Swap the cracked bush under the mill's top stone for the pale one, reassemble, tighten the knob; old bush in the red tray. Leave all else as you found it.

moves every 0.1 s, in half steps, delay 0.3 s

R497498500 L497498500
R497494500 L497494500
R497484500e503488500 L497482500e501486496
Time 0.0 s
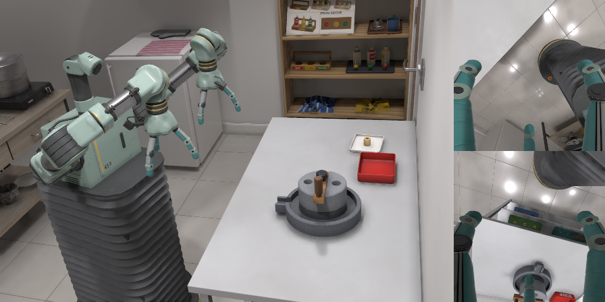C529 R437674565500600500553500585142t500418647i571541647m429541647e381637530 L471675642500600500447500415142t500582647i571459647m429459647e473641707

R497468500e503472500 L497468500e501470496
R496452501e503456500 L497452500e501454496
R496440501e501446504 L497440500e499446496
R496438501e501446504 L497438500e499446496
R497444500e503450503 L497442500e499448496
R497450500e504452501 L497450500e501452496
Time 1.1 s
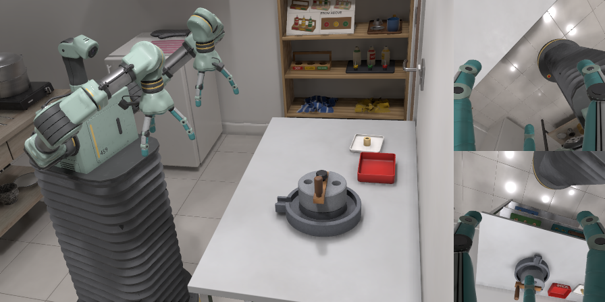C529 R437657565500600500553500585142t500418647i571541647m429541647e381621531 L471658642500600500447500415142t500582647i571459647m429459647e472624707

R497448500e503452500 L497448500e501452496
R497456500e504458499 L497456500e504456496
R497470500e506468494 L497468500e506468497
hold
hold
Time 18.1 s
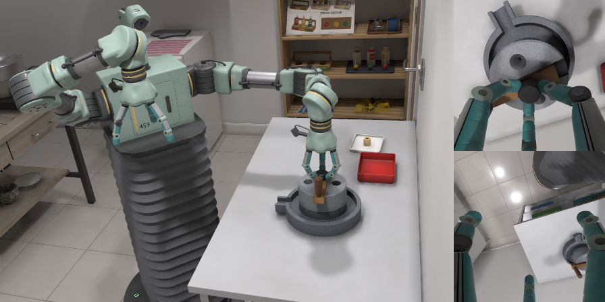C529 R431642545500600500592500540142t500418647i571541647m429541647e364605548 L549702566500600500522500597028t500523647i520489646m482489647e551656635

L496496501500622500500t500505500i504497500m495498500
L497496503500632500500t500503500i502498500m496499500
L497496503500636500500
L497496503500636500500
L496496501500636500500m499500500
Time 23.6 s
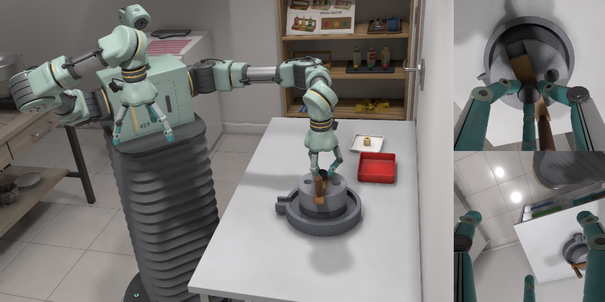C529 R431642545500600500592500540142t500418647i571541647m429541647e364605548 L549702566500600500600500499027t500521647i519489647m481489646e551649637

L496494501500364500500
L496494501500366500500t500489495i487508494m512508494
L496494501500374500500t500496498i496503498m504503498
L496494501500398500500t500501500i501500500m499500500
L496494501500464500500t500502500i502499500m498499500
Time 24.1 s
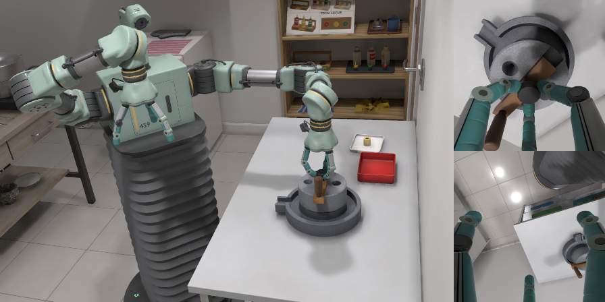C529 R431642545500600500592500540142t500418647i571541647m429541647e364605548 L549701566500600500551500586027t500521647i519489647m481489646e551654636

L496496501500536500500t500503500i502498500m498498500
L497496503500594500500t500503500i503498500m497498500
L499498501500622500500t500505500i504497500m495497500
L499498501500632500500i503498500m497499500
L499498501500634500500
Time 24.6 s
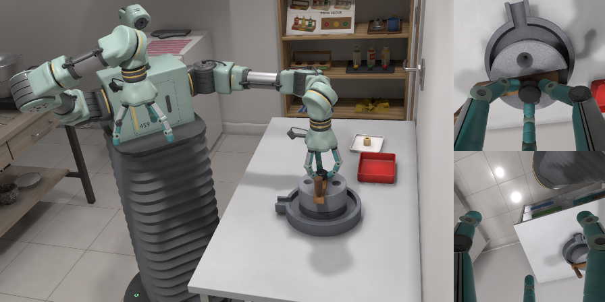C529 R431642545500600500592500540142t500418647i571541647m429541647e364605548 L548701566500600500501500600033t500525647i521488647m479487647e551656636

L499496501499634499500
L497496503499636499500
L496496501500636500500
L496498501500636500500
L497496500500634500500
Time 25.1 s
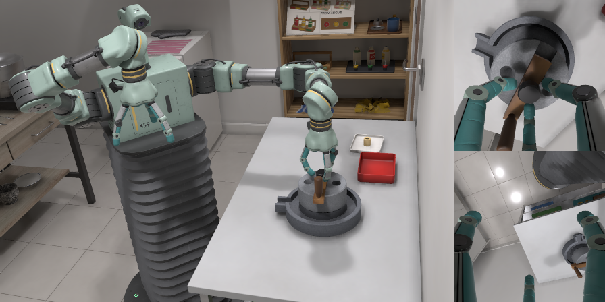C529 R431642545500600500592500540142t500418647i571541647m429541647e364605548 L549701566500600500584500555042t500530647i525485647m475486647e551651637

L497498503500634500500
L497496503500636500500
L497496503500636500500
L497496500500636500500
L497496500500634500500
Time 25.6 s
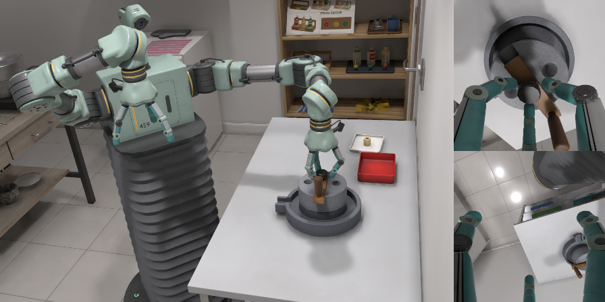C529 R431642545500600500592500540142t500418647i571541647m429541647e364605548 L549701566500600500590500455042t500530647i525485647m475486647e551646637

L496498501500634500500
L497496503500634500500
L497496503500636500500
L499496501499636501500
L497498500499636501500
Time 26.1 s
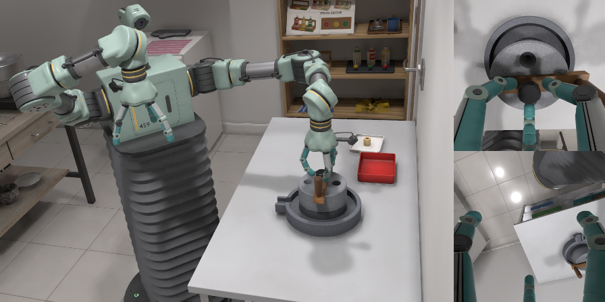C529 R431642545500600500592500540142t500418647i571541647m429541647e364605548 L549701566500600500507500400042t500530647i525485647m475486647e551642637

L497498500500634500500
L496496501499634499500
L497496503500636500500
L497498503500636500500
L499496501500634500500t500494500i496503500m504502500
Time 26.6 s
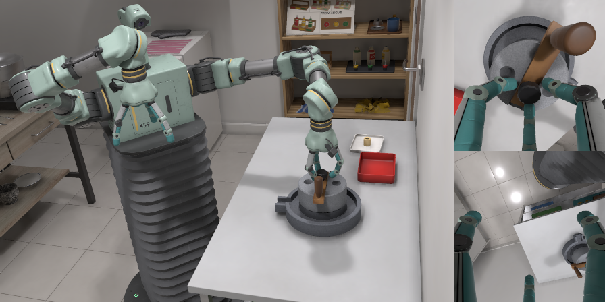C529 R431642545500600500592500540142t500418647i571541647m429541647e364605548 L549702566500600500417500444042t500530647i525485647m475486647e550639637

L499496501500624500500t500486500i489507500m511506500
L497496503500608500500t500486500i489506500m511506500
L496496501500572500500t500495499i489506499m511507499
Lt500493496i494505496m507504496
L499500501500510500500t500488493i488509491m513507491
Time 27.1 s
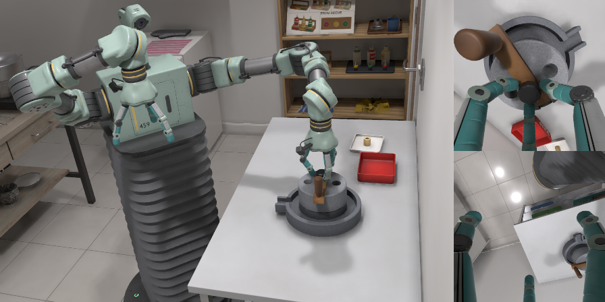C529 R431642545500600500592500540142t500418647i571541647m429541647e364605548 L549702567500600500409500542032t500524648i521488647m479488647e550636637

Lt500484492i483511489m518509489
Li484511490
L499494501500494500500
L497494500500466500500i484511491
L497494500500430500500
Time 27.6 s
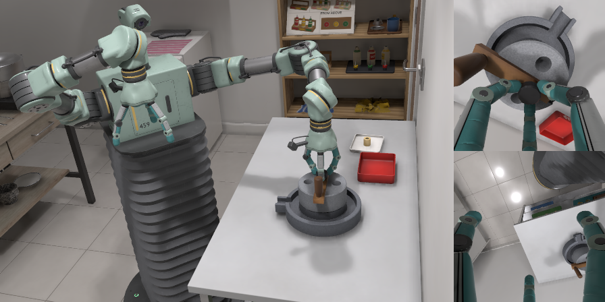C529 R431642545500600500592500540142t500418647i571541647m429541647e364605548 L549702566500600500427500568028t500522647i519489647m481489647e550636637

L497494500499396499500
L499494501499376499500
L497494500500368500500
L499494501500366500500
L499494501500364500500
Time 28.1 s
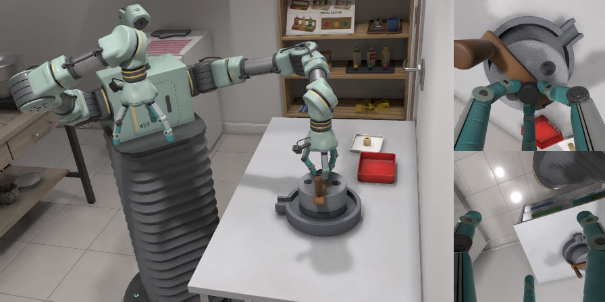C529 R431642545500600500592500540142t500418647i571541647m429541647e364605548 L549702566499600500408499539027t500521647i519489647m481489647e550636637

L497494503500364500500e502522493
L497494503500364500500
L497494503501364499500
L497494503501364499500
L497494503501364499500
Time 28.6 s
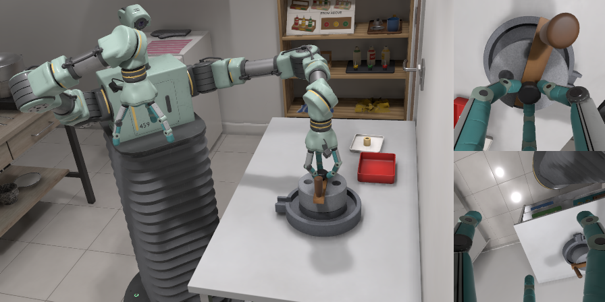C529 R431642545500600500592500540142t500418647i571541647m429541647e364605548 L549702566499600500419499441027t500521647i519489647m481489647e550640637

L497494503499366499500
L497494503500366500500
L497494503500364500500
L496494501500364500500
L496494501500364500500
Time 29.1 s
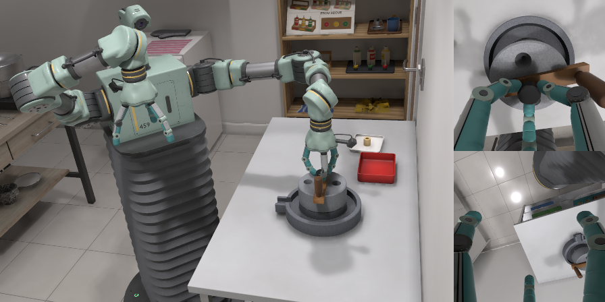C529 R431642545500600500592500540142t500418647i571541647m429541647e364605548 L549702566500600500510500401027t500521647i519489647m481489647e551643637

L496494501500364500500
L496494501500364500500
L496494501500364500500m516511491
L496494501500366500500
L496494501500366500500
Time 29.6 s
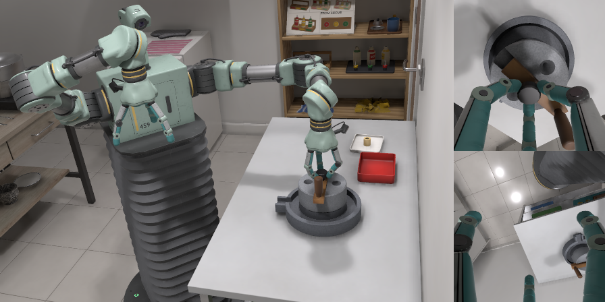C529 R431642545500600500592500540142t500418647i571541647m429541647e364605548 L549701566500600499591500459027t500521647i519489647m481488647e551647637

L496494501500366500500
L496494501500364500500
L496494501500364500500
L496494501500366500500t500489496i487508494m512508494
L496494501500376500500t500496498i496503498m504503498
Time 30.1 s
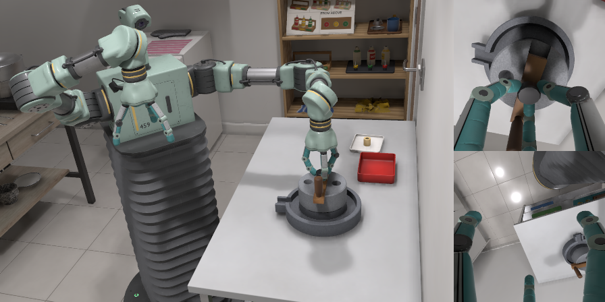C529 R431642545500600500592500540142t500418647i571541647m429541647e364605548 L549701566500600500582500558027t500521647i519489647m481489647e551652637

L496494501500398500500t500501500i501500500m499500500
L496496501500464500500t500502500i502499500m498499500
L497496503500536500500t500503500i502498500m498498500
L499496501500594500500t500503500i503498500m497498500
L499496501500622500500t500505499i504497499m495497499
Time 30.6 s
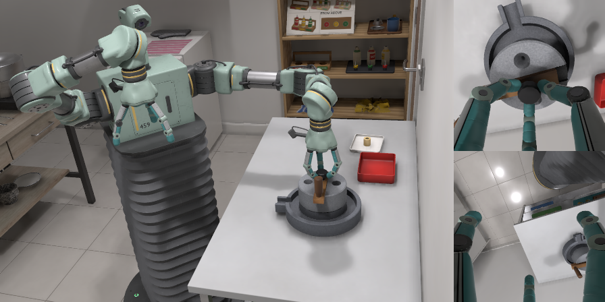C529 R431642545500600500592500540142t500418647i571541647m429541647e364605548 L549701566500600500506500600029t500522647i520489647m481489647e551656636

L499498501500632500500m497499499
L497498503500634500500i502499500m498499500
L497498503500636500500
L496496501500636500500
L497496500500636500500
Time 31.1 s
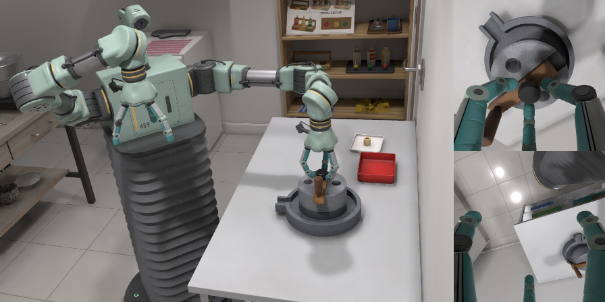C529 R431642545500600500592500540142t500418647i571541647m429541647e364605548 L549701566500600500555500583041t500529647i524486646m475485646e551653636

L497496500500634500500
L497496503500634500500
L497496503500636500500
L497496503500636500500
L496496501500636500500
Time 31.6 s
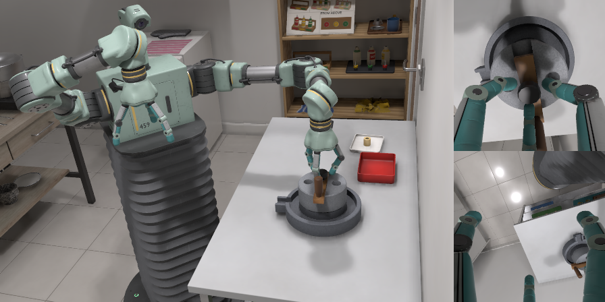C529 R431642545500600500592500540142t500418647i571541647m429541647e364605548 L549701566500600500600500494043t500529647i525486647m475485647e551648637

L496496501500634500500
L497496500499634501500
L499496501499634501500
L499496501497636500500
L497498503499636499500
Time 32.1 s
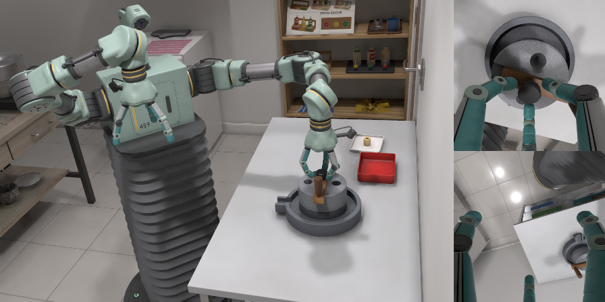C529 R431642545500600500592500540142t500418647i571541647m429541647e364605548 L549701566500600500545500411043t500529647i525486647m475485647e551644637

L497498503500636500500
L496496501500636500500
L497496500500634500500
L499496501500634500500
L497498503500634500500
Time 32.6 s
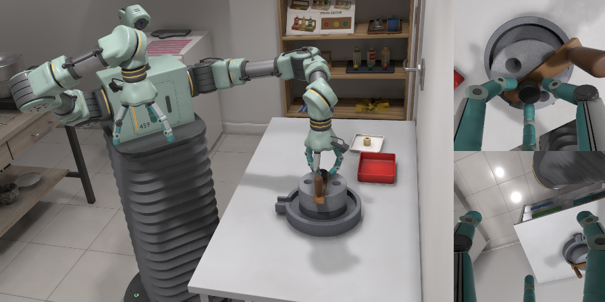C529 R431642545500600500592500540142t500418647i571541647m429541647e364605548 L549701566500600500446500416043t500529647i525486647m475485647e551640637

L497496503500636500500
L496496501500634500500t500496500i496502500m504502500
L497496500500626500500t500488500i489506500m510506500
L497496500500608500500t500488500i489506500m511506500
L499496501500572500500t500488500i489506500m511507500
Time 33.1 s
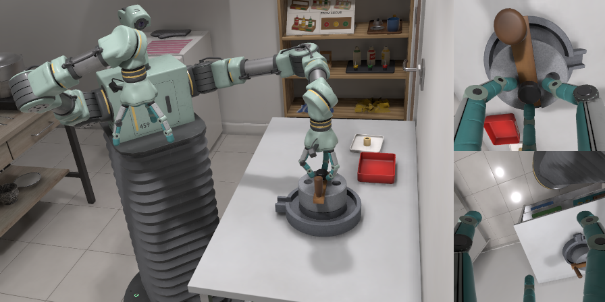C529 R431642545500600500592500540142t500418647i571541647m429541647e364605548 L549701567500600500400500504043t500529647i525486647m475485647e550637637

Lt500497498i496503497m505502497
L499500501500510500500t500492495i490507493m512506493
Lt500487492i483511489m518509489
Lt500486493i483511490
L497496503499494499500
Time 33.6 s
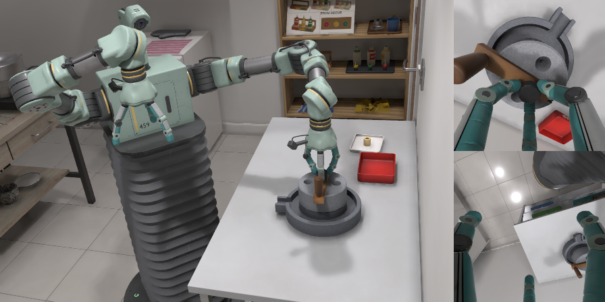C529 R431642545500600500592500540142t500418647i571541647m429541647e364605548 L549701566500600500427500568029t500522649i519488649m480489649e549635637

L497496503499464499500
L497496503500428500500
L497496503500394500500
L497496500500376500500
L496494501500368500500
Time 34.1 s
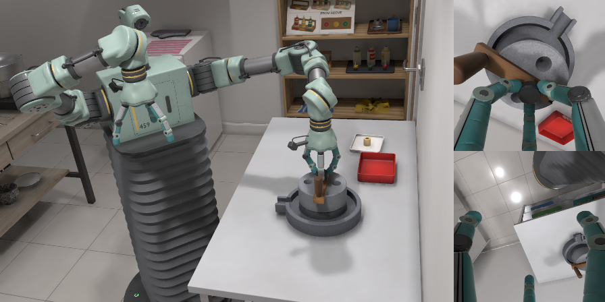C529 R431642545500600500592500540142t500418647i571541647m429541647e364605548 L549701566500600500426500567027t500522647i519490647m481489647e550635637

L496494501500366500500
L497496500500364500500i482509491m515510491
L499496501500364500500
L497494503499364499500
L497494503500364500500
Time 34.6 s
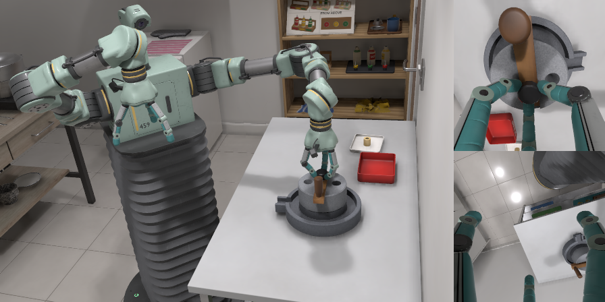C529 R431642545500600500592500540142t500418647i571541647m429541647e364605548 L549701566499600500402500479027t500522646i519490647m482488647e550638637

L497494503500364500500
L496494501500364500500e500520492
L496496501501366499500
L496494501500366500500
L496494501500364500500
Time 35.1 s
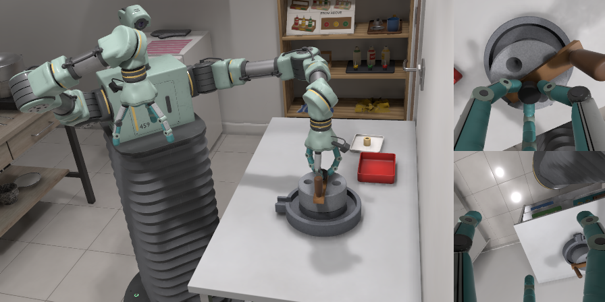C529 R431642545500600500592500540142t500418647i571541647m429541647e364605548 L549701566499600500469500405027t500522646i519490647m481489646e551641638

L496494501500364500500
L496494501500364500500
L496494501500364500500
L496494501500364500500
L496494501500364500500
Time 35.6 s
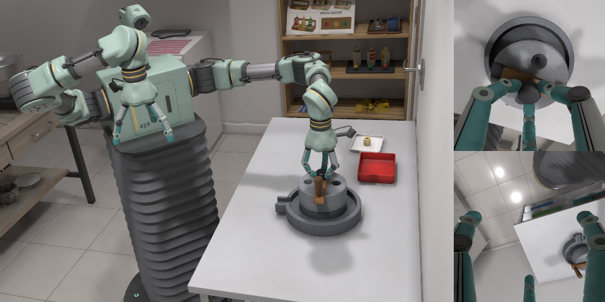C529 R431642545500600500592500540142t500418647i571541647m429541647e364605548 L549701566500600500567500425027t500521646i519490647m481489646e551645638

L496494501500366500500
L496494501500366500500
L496492501500366500500
L497492500500364500500
L496492501500364500500
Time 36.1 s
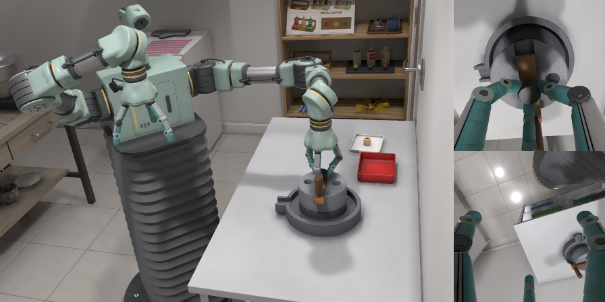C529 R431642545500600500592500540142t500418647i571541647m429541647e364605548 L549701566500600500598500520027t500522646i519490647m481489646e551649637

L497496503500366500500
L497496503500374500500e494528489
L499494501500390500500
L499496501500428500500
L499496501500464500500
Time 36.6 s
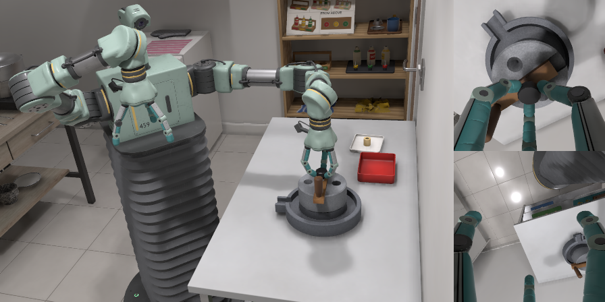C529 R431642545500600500592500540142t500418647i571541647m429541647e364605548 L548700566500600500532500595027t500521646i519489647m481489646e551653636

hold
hold
hold
L489476511500502500500
L477458522500506500500i483511491m516510492
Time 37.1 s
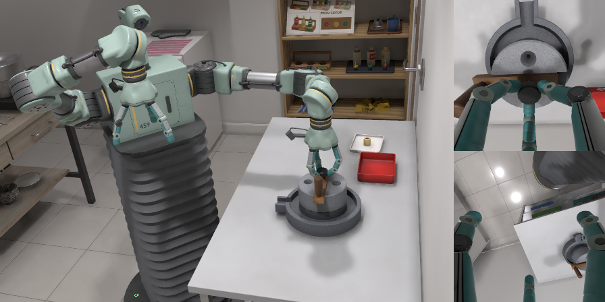C529 R431642545500600500592500540142t500418647i571541647m429541647e364605548 L549700566500600500481500598027t500521646i519489647m481489646e551656635

L456462546500520500500
L433486568500536500500
L418514585500550500500
L414532589500558500500
L414544589500564500500
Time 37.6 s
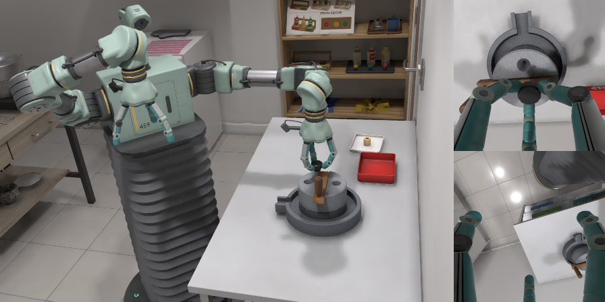C529 R431642545500600500592500540142t500418647i571541647m429541647e364605548 L544695571500600500488500599027t500521646i519489647m481489646e552654638

L414550587501570501500
L418556582501572501500
L424560577501572501500
L437570564501572501500
L451578550501570501500
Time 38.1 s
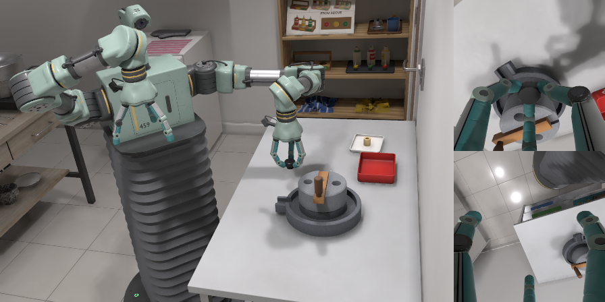C529 R431642545500600500592500540142t500418647i571541647m429541647e364605548 L526704591501600499535500594027t500521646i519489647m481489646e555659652

L471586531501564501500
L486588514500558500500
L496582504500548500500
L497570500500536500500
L497550500500522500500
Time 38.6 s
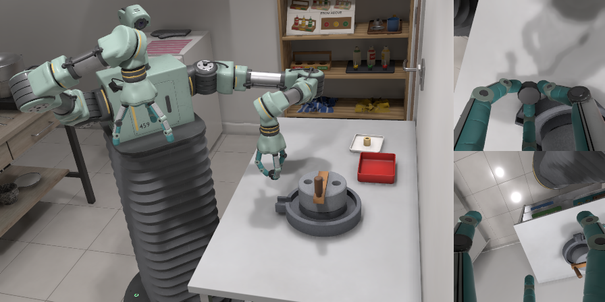C529 R431642545500600500592500540142t500418647i571541647m429541647e364605548 L515721602500600500578500563027t500521646i519489647m481489646e556666659

L496532501
L499514501
L499504501
hold
hold
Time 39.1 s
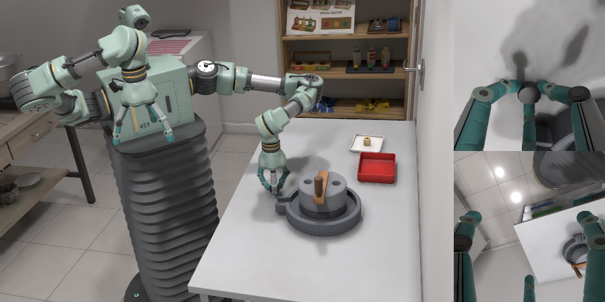C529 R431642545500600500592500540142t500418647i571541647m429541647e364605548 L515734602500600500589500545027t500521646i519489647m481489646e555672660

hold
hold
hold
L500498500
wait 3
Lt500490496i487509494m512507495
Lt500497499i496503498m504503499
Lt500501500i501500500m499500500
Lt500502500i502499500m498499500
Lt500503500i502499500m497499500
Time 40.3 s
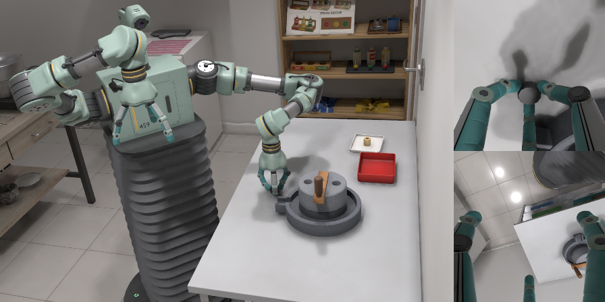C529 R431642545500600500592500540142t500418647i571541647m429541647e364605548 L515735602500600500589500545027t500521646i519489647m481489646e555673660

Lt500503500i502499500m498499500
Li502499500
Li502499500
L496494501t500503500i503498500m497498500
L496472501t500511500i510494500m490494500
L497444500t500516500i514492500m486492500
L499416501499512499500
L500400500500526500500
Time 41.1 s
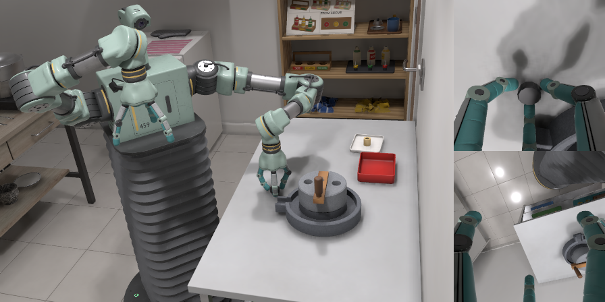C529 R431642545500600500592500540142t500418647i571541647m429541647e364605548 L515735602500600500589500545040t500528647i524486647m476486647e555673660

L510396487500540500500
L524400473500550500500
L542410454500560500500
L556420440500566500500
L566428427500570500500
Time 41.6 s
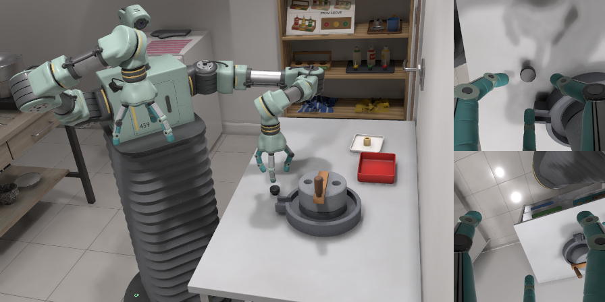C529 R431642545500600500592500540142t500418647i571541647m429541647e364605548 L516716601500600500596500530069t500543647i537479647m463479647e556664659

L573432420501570499500
L576436418500572497500
L576438418499570499500
L576440418499568499500
L573444423499564499500
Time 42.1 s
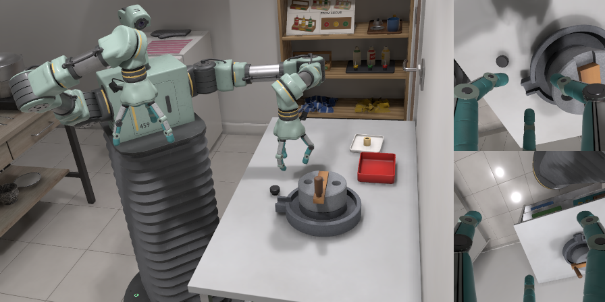C529 R431642545500600500592500540142t500418647i571541647m429541647e364605548 L530699586499600500598501479070t500543647i537479647m463479647e556652652

L560452436499558499500
L544464454499550499500
L523478475499532499500
hold
L500496500
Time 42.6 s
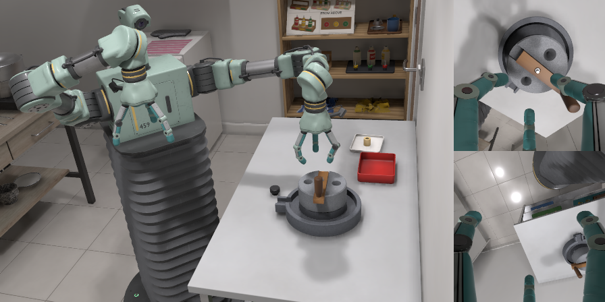C529 R431642545500600500592500540142t500418647i571541647m429541647e364605548 L546688569499600500576501435070t500543647i537479647m463479647e551641639

hold
L497498500499500499500
hold
Lt500501500m499499500
Lt500511501i509494501m491495501
Lt500533499i529483499m471483499
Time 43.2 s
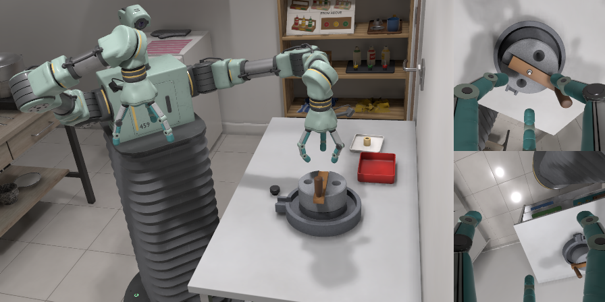C529 R431642545500600500592500540142t500418647i571541647m429541647e364605548 L549686566500600500569500428070t500543647i537479647m463479647e550638636

L497496503t500552489i546473489m454473489
Lt500550481i547473481m453473481
Lt500532483i531482482m469482482
Lt500515489
hold
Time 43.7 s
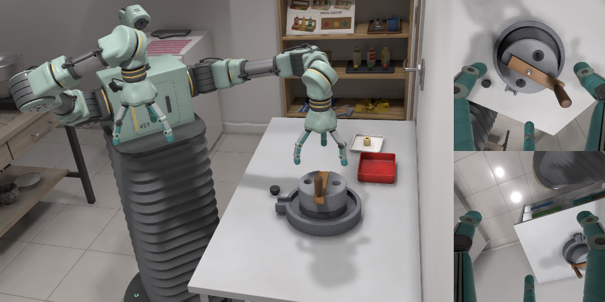C529 R431642545500600500592500540142t500418647i571541647m429541647e364605548 L549686566500600500569500428134t500577645i564463647m436463647e550638636

Lt500506494
Lt500501498
L497500503
L496520501t500499500
L496544501
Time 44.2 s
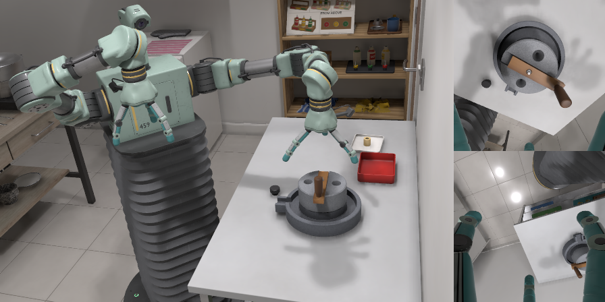C529 R431642545500600500592500540142t500418647i571541647m429541647e364605548 L549686566500600500569500428142t500610627i595445629m405445629e550638637

L496570501
L497584503
L497592503
L497590503t500495504i496502503m504503503
L496576501t500488510i489507508m511507508
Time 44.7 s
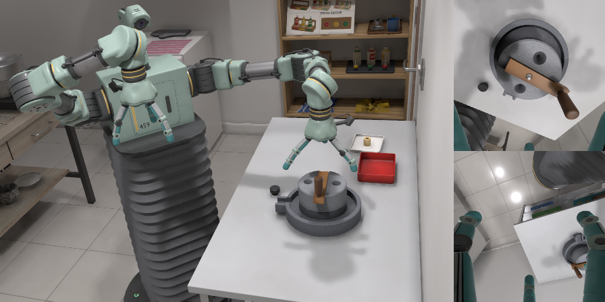C529 R431642545500600500592500540142t500418647i571541647m429541647e364605548 L549695566500600500569500428142t500609627i595445629m405445629e551642637

L496556501t500488510m511507508
L496530501t500488509i490506507m511506508
Lt500489508i492505506m510505508
L497500503t500490507i489506508m510505508
Lt500490506i490505507m510506507
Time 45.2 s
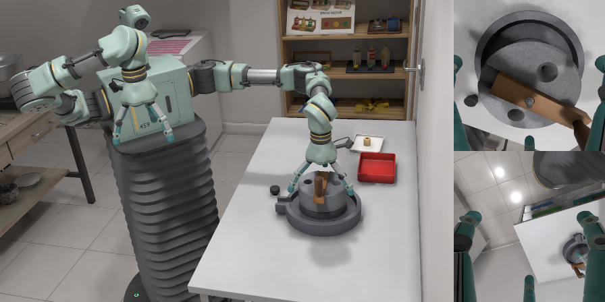C529 R431642545500600500592500540142t500418647i571541647m429541647e364605548 L549712566500600500569500428142t500597637i586451636m415451637e552653637

Lt500491503i490505505m512507504
Lt500492502i490506503m512507502
Lt500494500i491505501m510506500
Lt500500499i488507500m499500500
L499496501t500499501i490506503m511507503
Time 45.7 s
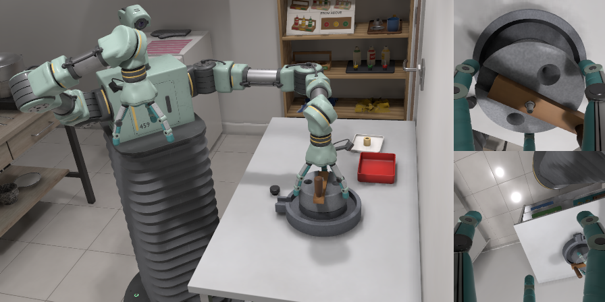C529 R431642545500600500592500540142t500418647i571541647m429541647e364605548 L548713567500600500569500428142t500581646i571459646m432461647e552654638

Lt500480505i467519504m537521503
Lt500460505i446531497m559534494
Lt500453503i438535491m564537489
hold
hold
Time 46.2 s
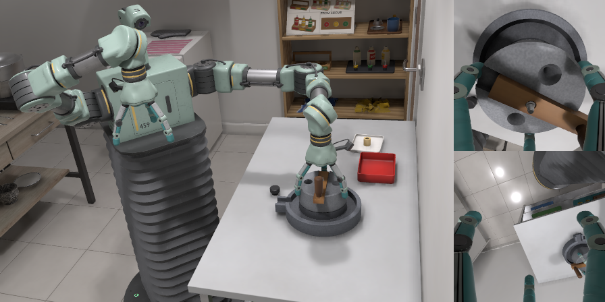C529 R431642545500600500592500540142t500418647i571541647m429541647e364605548 L548713567500600500569500428136t500579646i565463646m435463646e552654638

Lm563538488
Lm563539488
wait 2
L497474500
L497448500
L497420500
L494392500i438536489m563537488
L496378501
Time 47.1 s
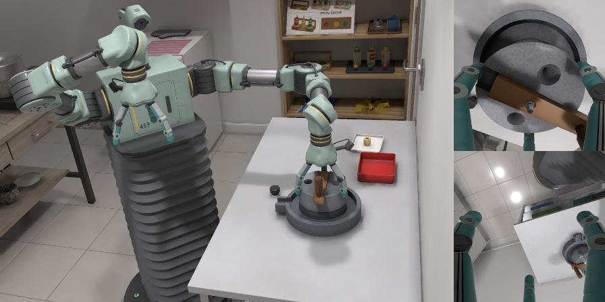C529 R431642545500600500592500540142t500418647i571541647m429541647e364605548 L549713567500600500569501428135t500577647i564463647m435462646e552654638

L492362500
L475378488
L449404474
L423448461
L406478449
